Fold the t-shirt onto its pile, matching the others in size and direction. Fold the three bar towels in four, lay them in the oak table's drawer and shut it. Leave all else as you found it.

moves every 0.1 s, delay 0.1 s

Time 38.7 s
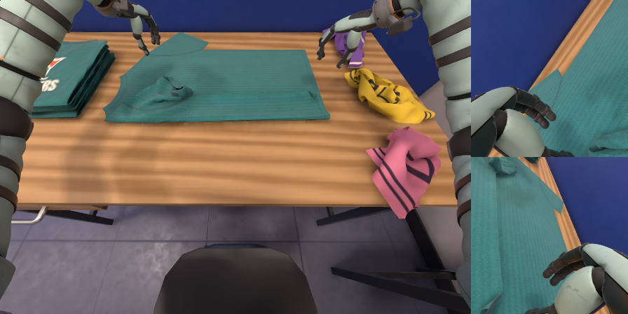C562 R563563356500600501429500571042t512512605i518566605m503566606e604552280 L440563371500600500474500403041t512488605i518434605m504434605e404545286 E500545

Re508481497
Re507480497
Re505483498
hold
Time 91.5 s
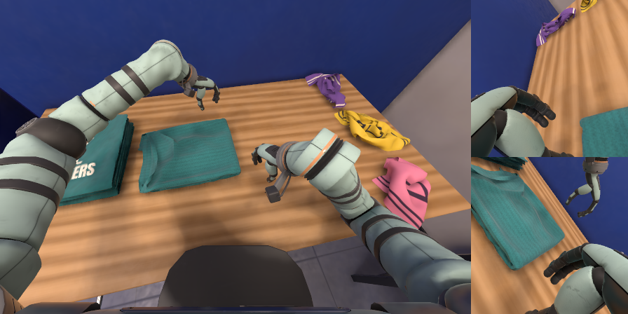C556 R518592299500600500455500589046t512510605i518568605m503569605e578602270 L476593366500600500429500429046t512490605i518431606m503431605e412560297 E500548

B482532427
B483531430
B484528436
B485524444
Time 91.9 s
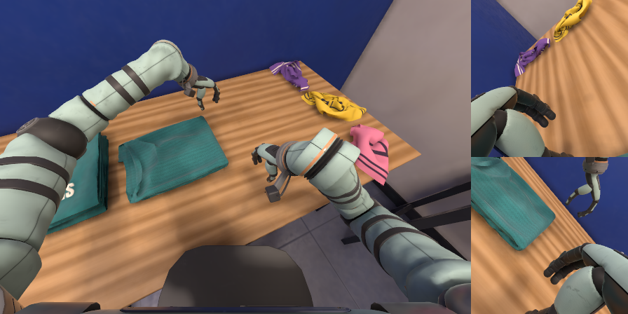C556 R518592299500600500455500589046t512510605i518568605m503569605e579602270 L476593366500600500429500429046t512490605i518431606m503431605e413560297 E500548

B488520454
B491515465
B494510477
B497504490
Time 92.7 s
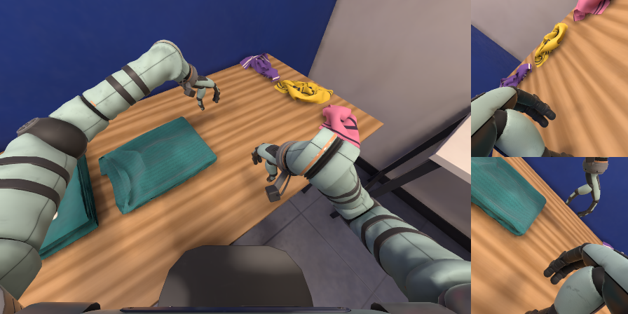C556 R518592299500600500455500589046t512510605i518568605m503569605e578602273 L476593366500600500429500429046t512490605i518431606m503431605e412560295 E500548

hold
R494498508500502500500e493499504 L496499500
R489498519500505500500e488496509 L493500501499501501500
R485498526500507500500e486493513 L490501503499502501500
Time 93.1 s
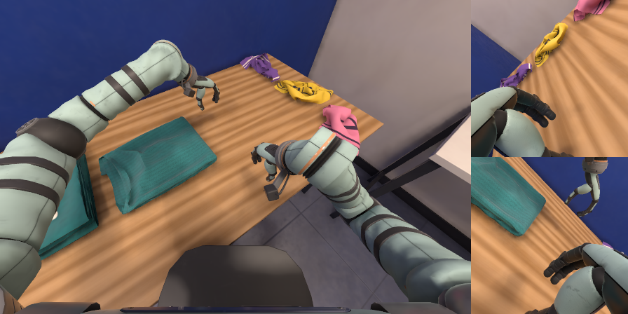C556 R516592302500600500457500590046t512510605i518568605m503569605e576601275 L475593367500600500429500429046t512490605i518431606m503431605e411560296 E500548

R482498530500508500500e486489516 L488501504499502501500
R480498533501509500500e490482521 L487502503499502501500
R480497536501510500500t500498500i500503500m500502500e492476523 L486502503499502501500t500503500i500497500m500497500
R480497537501510501500t500497500m500503500e485480519 L486502503499502502500
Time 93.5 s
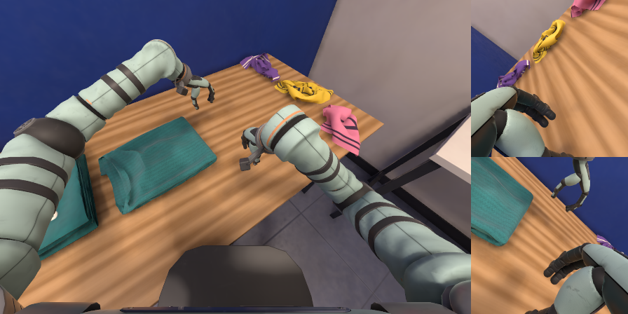C556 R508592316501600499469501595046t512510605i518568605m503569605e572592284 L470595368498600498427497432046t512490605i518431606m503431605e411560295 E500548

R479497536501510501500 L486501503499502502500
R480497534501509501500 L487501503499502501500
R482497532502508501500 L488501503499501501500
R485497527502507500500 L490501502499501501500
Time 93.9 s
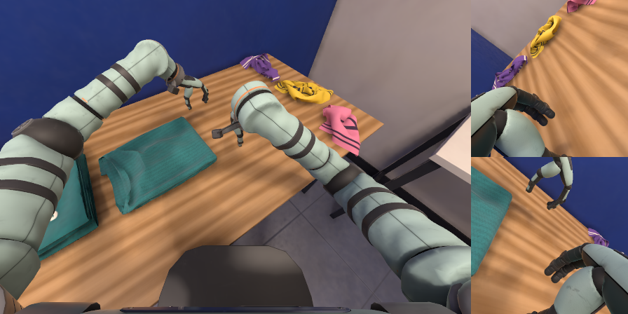C556 R499592332500600499483501599052t512507605i518571605m503572605e562587290 L464596370496600496425495434051t512493605i518429606m503429605e411560295 E500548

R488497521501506500500 L492500502500501501500
R493498512 L496499500500501501500
hold
hold
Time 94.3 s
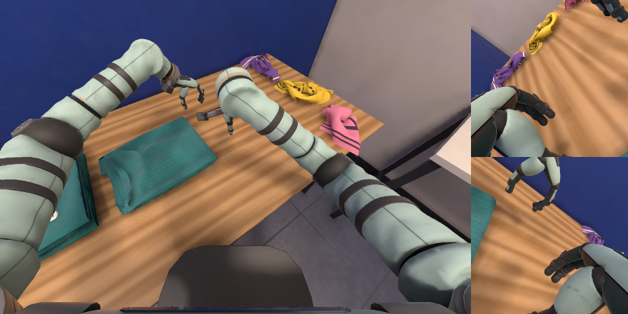C556 R495592340501600499490501599052t512507605i518571605m503572605e558583292 L461597371495600495424493435051t512493605i518429606m503428605e411560295 E500548

hold
hold
hold
Re506493505
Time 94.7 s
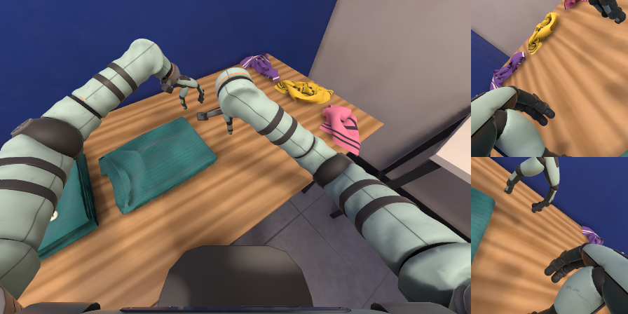C556 R495592340501600500490500599052t512507605i518571605m503572605e558583292 L461597371495600496424493435051t512493605i518429606m503428605e411560295 E500548

Re516478512
Re522466516
Re521461516 L501498499
Re518459514
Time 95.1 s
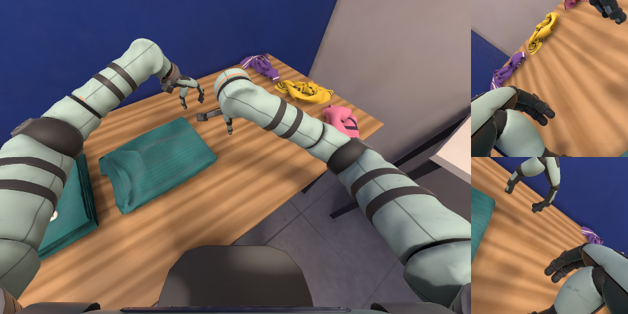C556 R495592340501600500490500599052t512507605i518571605m503572605e566571298 L461597371495600496424493435051t512493605i518429606m503428605e411559295 E500548

Re511469509
hold
hold
hold
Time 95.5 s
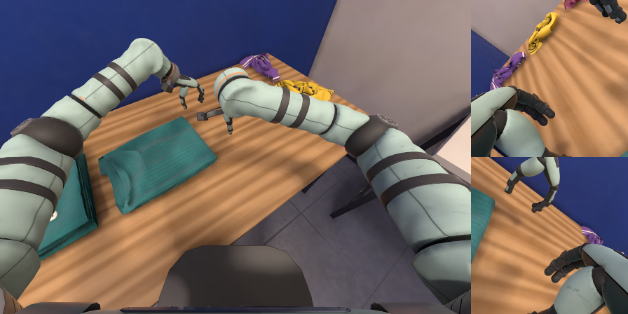C556 R495592340501600500490500599052t512507605i518571605m503572605e569562300 L461597371495600496424493435051t512493605i518429606m503428605e411559295 E500548

R497502497500504501500 L498501499
R493506495499508501500 L494504499500501501500
R490509493498511500500 L491507499499501501500
R489511492498513500500 L490508499499501501500
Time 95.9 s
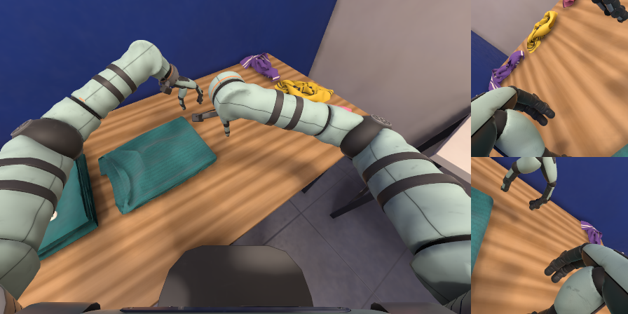C556 R492595339500600498500502600052t512507605i518571605m503572605e564563301 L458599371494600495424492436051t512493605i518429606m503428605e410560294 E500548

R488512492497514501500 L490508498499502501500
R487512491497515501500 L489509498500502501500
R486513491497515501500 L488510499500502501500
R485514491497515501500 L488510499499502502500
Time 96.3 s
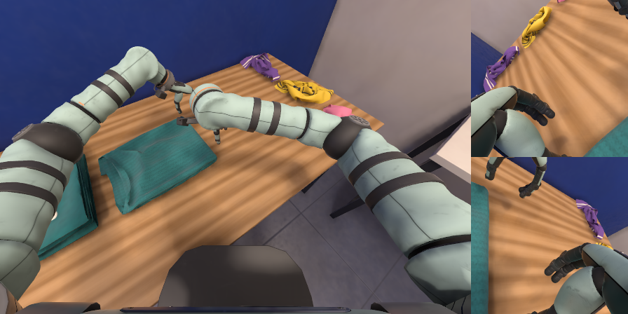C556 R486601335498600494523507597052t512507605i518571605m503572605e555564301 L453604371493600494422491438051t512493605i518429606m503428605e409562293 E500548

R486514490497515501500 L489509499499502502500
R487513491498515501500 L489509499499502501500
R488512492498514501500 L490509498499502501500
R489511492498513501500 L491508498499501502500
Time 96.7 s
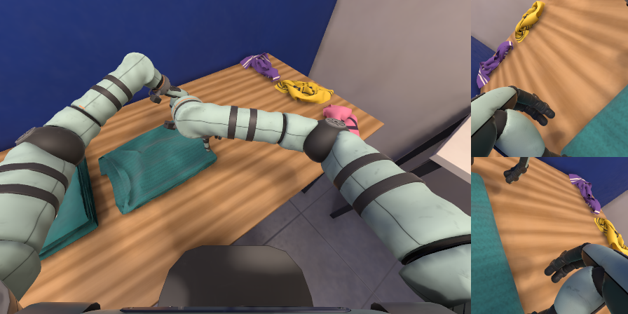C556 R479608332495599490544511589052t512507605i518571605m503572605e545565299 L448609371491599493420488441051t512493605i518429606m503428605e409564293 E500548

R491510492498511501500 L492506499
R493507494498509501500 L494505499500501501500
R496503496499505500500 L497502498
hold
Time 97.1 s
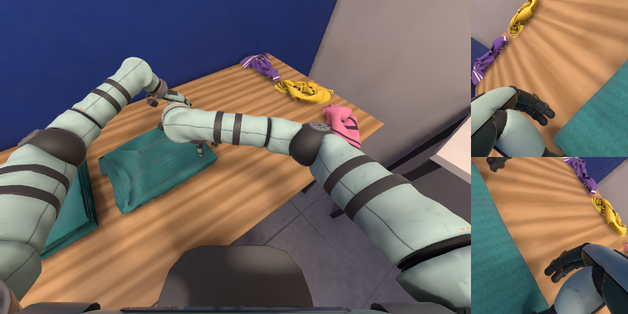C556 R476612330493599488556514582052t512507605i518571605m503572605e539565297 L445612371489599492420486442051t512493605i518429606m503428605e410565293 E500548

hold
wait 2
L501498499
R502498499 L502497499
hold
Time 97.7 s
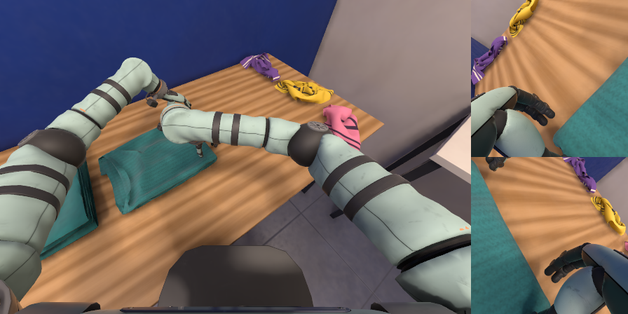C556 R476612330493599488556514582052t512507605i518571605m503572605e539565298 L445612371489599492420486442051t512493605i518429606m503428605e410565293 E500548

hold
hold
R501502499 L501502498
R502505499 L501506498
R502508499 L501508498
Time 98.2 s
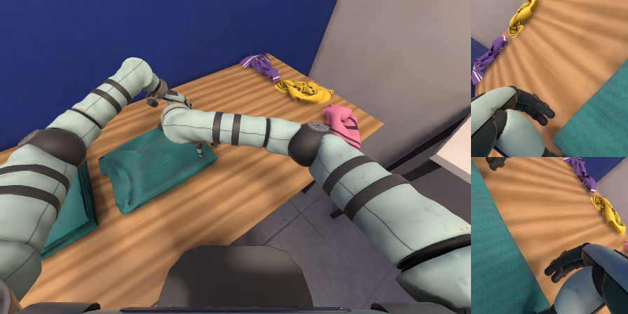C556 R476613330493599488556514582052t512507605i518571605m503572605e539566297 L445613371489599492420486442051t512493605i518429606m503428605e410566293 E500548

R502510500 L501510498
R502511499 L501511498
R503510499 L501510498
R503508499 L501508499
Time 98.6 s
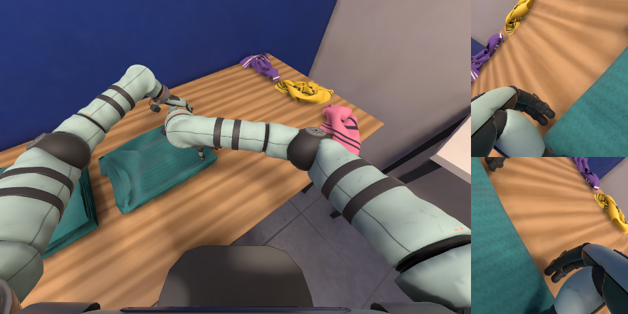C556 R477618330493599488556514582052t512507605i518571605m503572605e539569296 L445618371489599492420486442051t512493605i518429606m503428605e411568292 E500548

R502507500 L501506499
L501503498
hold
Lt501500500
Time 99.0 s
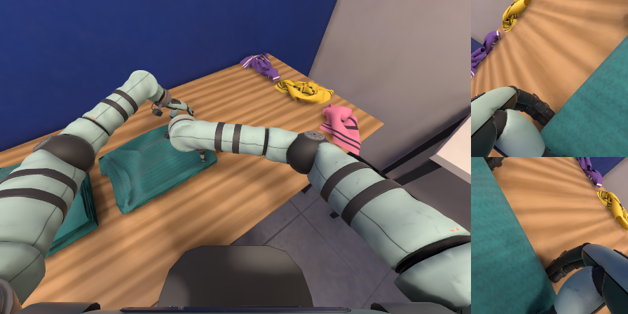C556 R477621330493599488556514582052t512507604i518571605m503572605e539570296 L445621371489599492420486442052t512493605i518429606m503428605e412569292 E500548

hold
R501499498t500501500
R501500498 L501499499
R501500499t500503500i500498500m500497500 L501500499t500498500i500502500m500502500
R501500498t500507500i500495500 L500500498t500492500i500504500
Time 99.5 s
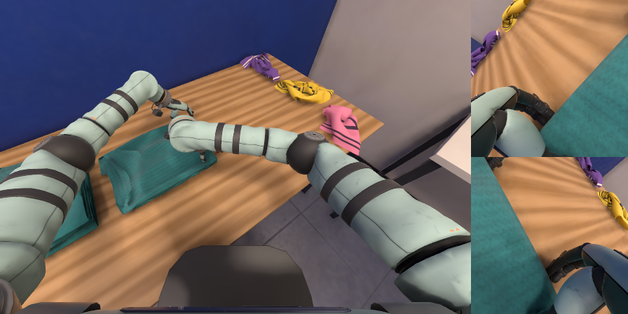C556 R477621330493599488556514582052t513507604i518571605m503571605e539570296 L445621371489599492420486442051t513493604i518429606m503429605e412569292 E500548

R500499497t500502500i500498500m500498500 L499499497t500498500i500502500
R499499497t500505500i500497500m500498500 L499498497t500497500i500501500
R500499497t501517498i500489499m500493499 L499499497t501487498i499509499m500505499
R500499497t500504500i500496500m500495500 L499499497t500498500i500502500m500502500
